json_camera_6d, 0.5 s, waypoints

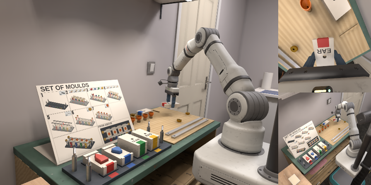R 211 81 1389, -7 98 19, -33 -20 92, 58. Base. Camera 1286, 6 -98 -18
{"arm": {"position": [0.211, 0.081, 1.389], "rotation": [-0.943, -0.001, -0.333, -0.327, -0.197, 0.924], "gripper": 0.058}, "base": [0.000, 0.000, 0.000]}

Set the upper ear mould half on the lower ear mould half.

{"arm": {"position": [0.126, 0.060, 1.205], "rotation": [-0.641, 0.103, -0.761, -0.765, -0.167, 0.622], "gripper": 0.052}, "base": [0.000, 0.000, 0.000]}
